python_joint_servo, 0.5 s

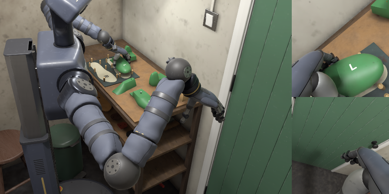R joints 58 76 -19 119 -101 98 -147, 449 -376 321, 0 0 -100, 100 0 0, 96, tips 15 -12 123, 21 106 124, 4 106 125, -13 107 122, -28 104 102. L joints 55 108 -85 124 44 -35 62, 368 495 54, 0 0 -100, -96 -29 -1, 79, tips 14 -3 125, 21 -98 126, 4 -95 125, -12 -92 122, -28 -93 107. Torso joints 713. Base. Camera 42 -1061 925, 25 78 -57, 96 -27 5
right.servo_j([1.009, 1.325, -0.340, 2.078, -1.757, 1.711, -2.562])
right.gripper.move(0.096)
right.move_thumb(0.015, -0.012, 0.123)
right.move_index(0.021, 0.106, 0.124)
right.move_middle(0.004, 0.106, 0.125)
right.move_ring(-0.013, 0.107, 0.122)
right.move_little(-0.028, 0.104, 0.102)
left.servo_j([0.954, 1.890, -1.480, 2.170, 0.768, -0.609, 1.088])
left.gripper.move(0.079)
left.move_thumb(0.014, -0.003, 0.125)
left.move_index(0.021, -0.098, 0.126)
left.move_middle(0.004, -0.095, 0.125)
left.move_ring(-0.012, -0.092, 0.122)
left.move_little(-0.028, -0.093, 0.107)
torso.move(0.713)
base.move(0.000, 0.000, 0.000)

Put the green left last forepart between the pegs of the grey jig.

right.servo_j([1.007, 1.328, -0.339, 2.079, -1.756, 1.708, -2.562])
left.servo_j([0.957, 1.855, -1.544, 2.146, 0.663, -0.581, 1.168])
left.gripper.move(0.064)
left.move_thumb(0.014, -0.036, 0.122)
left.move_index(0.020, -0.076, 0.127)
left.move_middle(0.004, -0.085, 0.125)
left.move_ring(-0.012, -0.088, 0.122)
